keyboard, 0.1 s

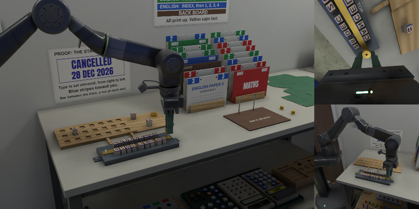R 40 438 916, 1 100 0, -8 0 100, 26. Base. Camera 1343, 0 36 93, 100 0 0

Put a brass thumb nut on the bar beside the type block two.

> a2 f2 s1 x26
